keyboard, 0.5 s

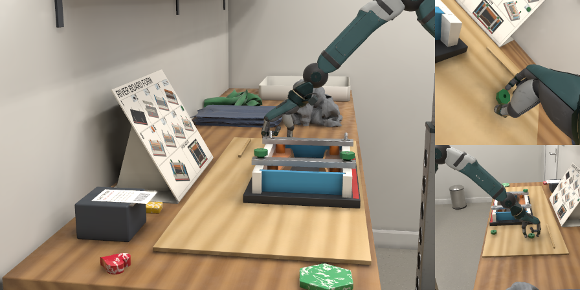R 178 434 1868, 0 100 0, -99 0 11, 28, tips 15 17 125, 15 77 125, 7 44 74. Base. Camera 462, 0 23 97, 100 1 0

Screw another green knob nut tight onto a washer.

> x25 thumb 0 7 0 index 0 -8 0
